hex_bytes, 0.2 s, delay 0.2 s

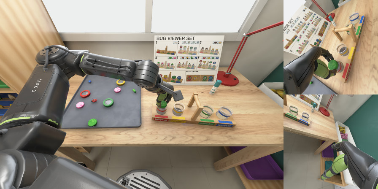R 497 273 -76, 0 100 0, 47 0 88, 96, tips 15 -12 123, 21 106 124, 4 106 125, -13 107 122, -28 104 102. L 98 365 313, 0 100 0, -72 0 -69, 33, tips 15 -21 125, 24 -69 126, 6 -69 125, -10 -42 56, -22 -42 50. Base. Head 20 45. Camera 1191, 0 71 71, 100 0 0

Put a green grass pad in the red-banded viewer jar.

8008008008008008000008008008008008008008008008008008008008008008008038037FD800800800CFB7EE80B8038008008008008008007F57F07FE800800800800800800800800
